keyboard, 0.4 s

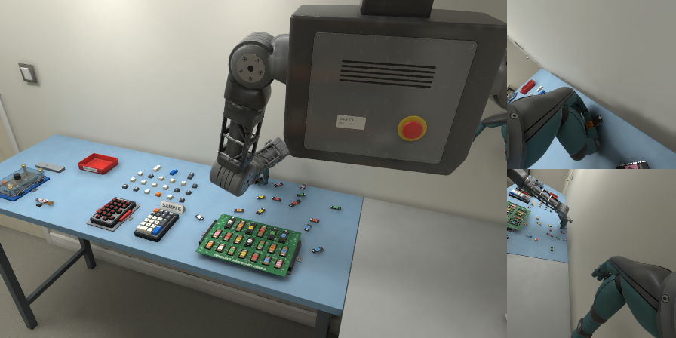R 693 496 941, 1 100 1, -60 0 80, 96, tips 15 -12 123, 21 106 124, 4 106 125, -13 107 122. L 28 808 1225, 0 100 0, 72 0 -69, 5, tips 18 -32 106, 18 -60 108, 6 -44 74, -10 -40 66. Base. Camera 803, 1 52 85, 100 -1 0

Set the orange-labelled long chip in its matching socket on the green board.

L> r13 x4 thumb 0 -3 -1 index 0 2 0 middle 0 0 -5 ring 0 0 -5
